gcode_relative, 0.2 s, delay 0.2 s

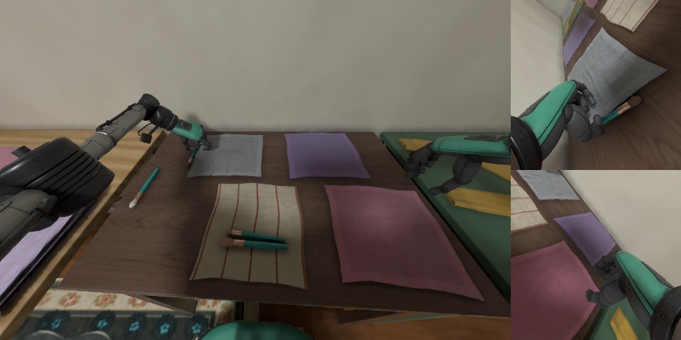R 444 -367 905, 0 -1 -100, 94 35 0, 35, tips 15 22 124, 21 72 125, 4 72 125, -12 73 122, -28 75 109. L 696 237 783, 24 -1 -97, -1 100 -2, 11, tips 17 -29 106, 18 -66 108, 6 -44 74, -10 -40 66, -22 -40 59. Base. Head 3 32. Camera 180 -19 1198, 70 6 -71, 5 -100 -3

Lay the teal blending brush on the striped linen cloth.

T1 G91 G1 X0.0 Y0.0 Z0.0 A0.0 B0.0 C0.0 S35.7
T2 G91 G1 X0.3 Y-0.3 Z-0.6 A0.1 B-0.2 C0.1 S11.8
M100 (base) 0.1 0.0 0.0
